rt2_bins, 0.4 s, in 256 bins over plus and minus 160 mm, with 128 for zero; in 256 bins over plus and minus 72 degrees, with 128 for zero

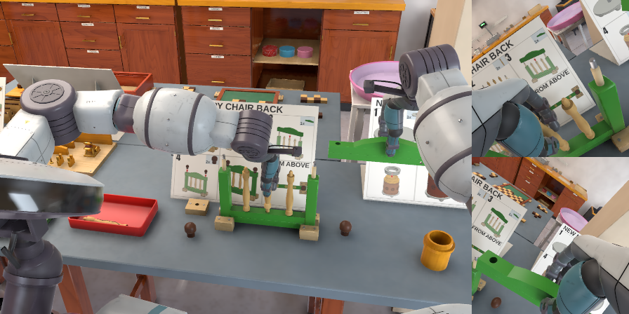R 794 -447 1106, 0 0 -100, 99 15 0, 18, tips 22 38 153, 33 77 154, 9 77 154. L 779 -166 934, 0 0 -100, -99 -15 0, 7, tips 21 -45 152, 34 -72 154, 9 -73 154. Camera -158 -426 1634, 80 29 -53, 33 -94 -2

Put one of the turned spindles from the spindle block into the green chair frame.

0 128 128 128 128 128 128 247 128 128 128 128 128 128 128 128 128 127 128 123 128 128 128 255 128 128 128 128 128 128 128 128 128
